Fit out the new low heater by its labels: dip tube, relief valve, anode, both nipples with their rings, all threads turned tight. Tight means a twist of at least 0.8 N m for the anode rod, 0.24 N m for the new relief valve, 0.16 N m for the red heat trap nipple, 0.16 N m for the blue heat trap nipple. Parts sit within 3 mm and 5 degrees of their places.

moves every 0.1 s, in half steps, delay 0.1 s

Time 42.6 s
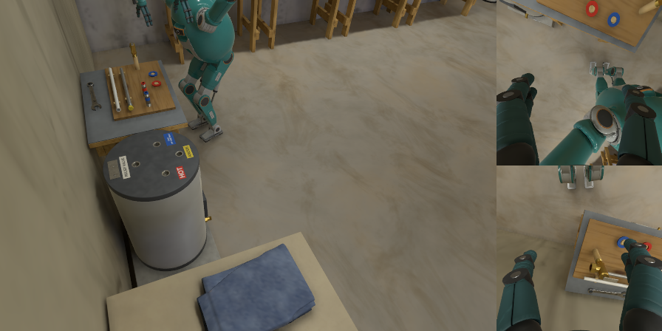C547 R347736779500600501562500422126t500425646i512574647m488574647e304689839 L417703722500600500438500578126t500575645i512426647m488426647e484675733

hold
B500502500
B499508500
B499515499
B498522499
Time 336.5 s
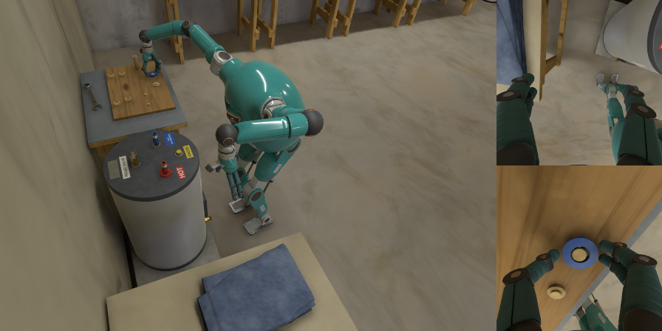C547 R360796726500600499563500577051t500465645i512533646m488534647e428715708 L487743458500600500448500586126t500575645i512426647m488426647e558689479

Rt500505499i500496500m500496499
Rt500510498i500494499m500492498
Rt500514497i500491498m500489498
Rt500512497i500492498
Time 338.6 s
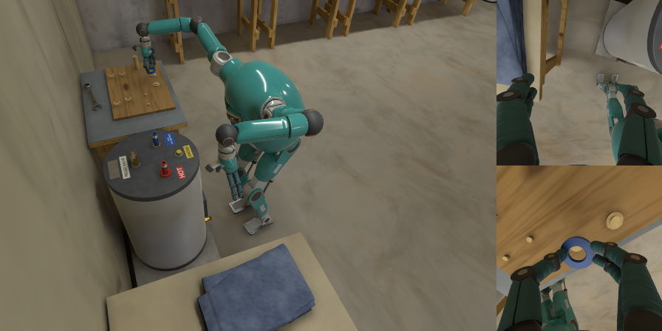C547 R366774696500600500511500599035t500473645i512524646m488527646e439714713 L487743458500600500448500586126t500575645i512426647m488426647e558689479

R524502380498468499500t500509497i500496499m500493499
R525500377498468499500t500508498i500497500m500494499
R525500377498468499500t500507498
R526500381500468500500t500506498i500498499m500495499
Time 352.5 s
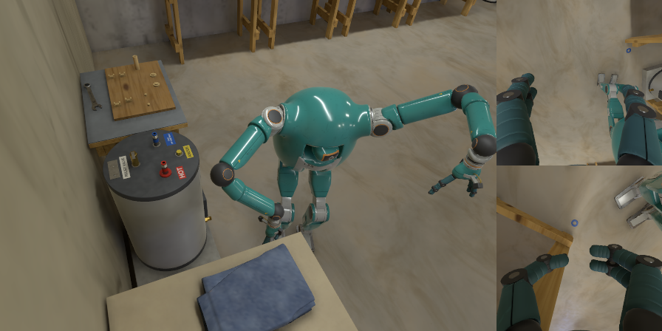C547 R538864463500600501548500587027t500477629i512522631m488522630e486752468 L696743451500600500400500499126t500575645i512426647m488426647e714688523

R508586497498482499500
R505558498498492499500
R503530499
R501512498
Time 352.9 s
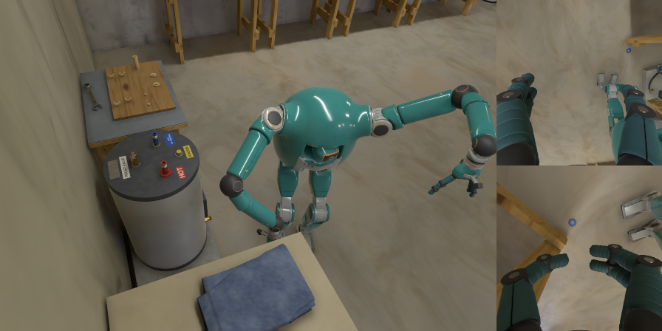C547 R539877462500600500540500591027t500477629i512522631m488522630e491762468 L696743451500600500400500499126t500575645i512426647m488426647e714688523

hold
hold
hold
R499502502 L500502500
R499508502e498506499 L500508500e503512497
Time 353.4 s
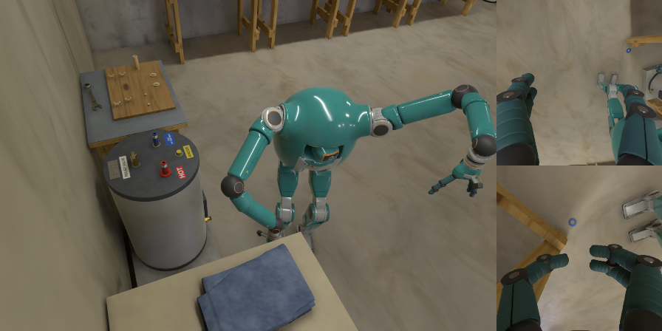C547 R539878462500600500541500591027t500477629i512522631m488522630e492762468 L696743451500600500400500499126t500575645i512426647m488426647e714688523

R499516502e496518500 L500516500e506524496
R499522502502500501500e491528501 L500524500e509536495
R499526502e490536503 L500528500502500501500e509544493
R499534502e490542503 L500534500e512552492
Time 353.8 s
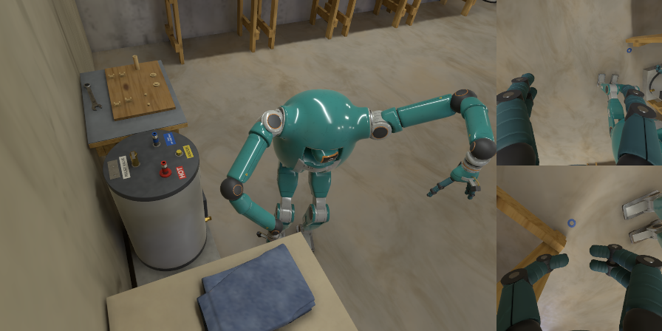C547 R539883463500600501541499591027t500477629i512522631m488522630e490768468 L696749451500600500400500499126t500575645i512426647m488426647e716696522

R500540500e492546503 L500540500e513558494
R500546500e495550502 L500544500e513562494
R500548500e495554502 L500548500e514566493
R500546500e495552502 L500548500e514564493
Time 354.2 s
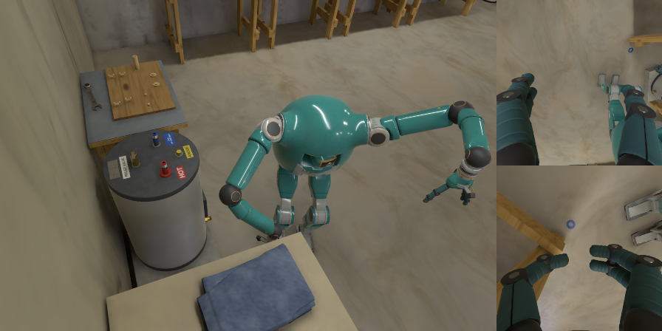C547 R539895463500600501541499591027t500477629i512521631m488522630e489780469 L696760450500600500400500499126t500575645i512426647m488426647e719710521

R500542500e495546502 L500542500e511558494
R501534498e494540500 L500534500e506544496
R500534500e494540500 L500536500e501538498
R500540500e494544500 L500538500e500536500
